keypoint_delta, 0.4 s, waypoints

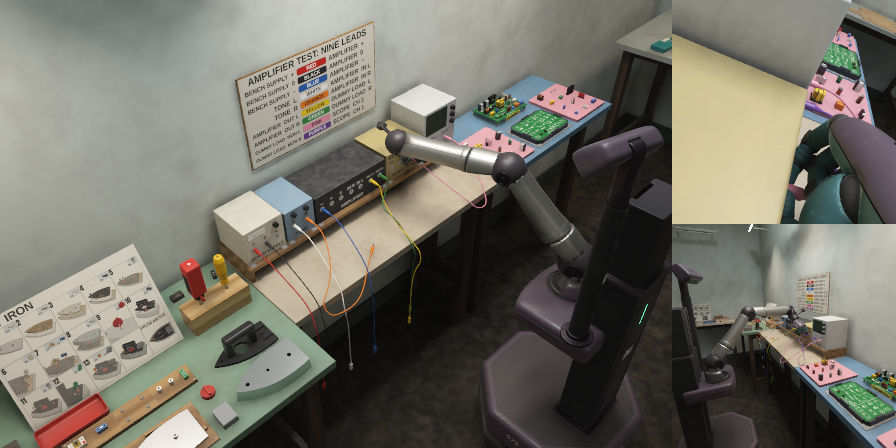R 186 1211 1720, -10 94 32, 79 -12 61, 0, tips 17 37 105, 19 56 108, 7 45 63, -10 43 56, -22 42 51. Base. Camera 2113, -4 65 76, 100 6 0

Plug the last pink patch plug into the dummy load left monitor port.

R496501503500500499500500499t504518490i504481487m500500501r500500500l501499500 B500500500
